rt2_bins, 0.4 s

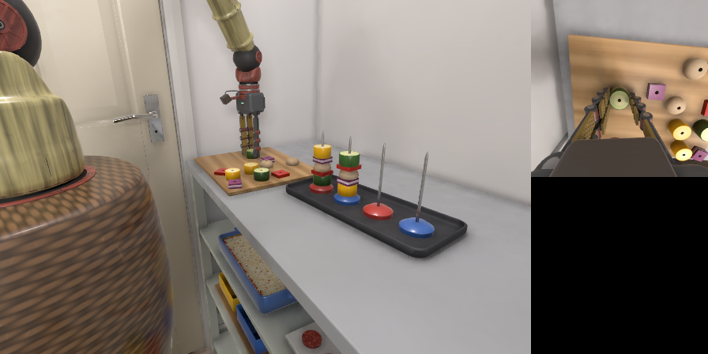R 645 171 38, 0 0 -100, -25 -97 0, 37. Camera -20 -510 279, 69 65 -33, 68 -74 -3

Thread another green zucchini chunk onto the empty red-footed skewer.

0 123 109 172 128 128 128 189
